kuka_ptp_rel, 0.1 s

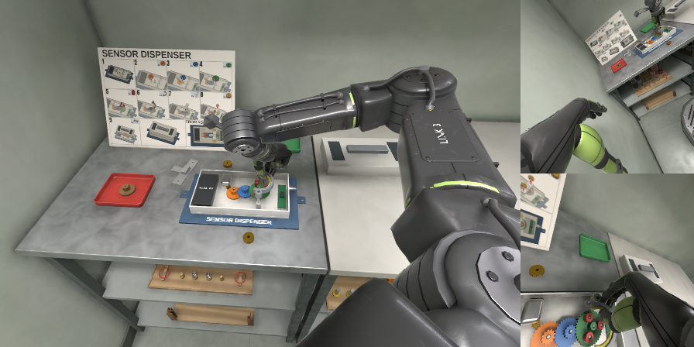R joints 93 55 -105 112 60 -102 131, 452 -334 874, -1 0 -100, 28 -96 0, 5, tips 15 36 124, 24 57 125, 6 57 125, -10 43 56, -22 42 51. L joints -18 69 70 122 107 -107 -7, 268 415 1075, 0 0 -100, -85 53 0, 96, tips 15 12 123, 21 -106 124, 4 -106 125, -13 -107 122, -28 -104 102. Torso joints 369. Base. Head -36 45. Camera 87 -47 1340, 57 -41 -71, -59 -81 0

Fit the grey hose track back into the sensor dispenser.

R: GRIP(0.0)
R: SET_thumb({thumb_x -2.0, thumb_y -0.7, thumb_z 1.4})
R: SET_index({index_x -0.4, index_y -0.9, index_z -0.1})
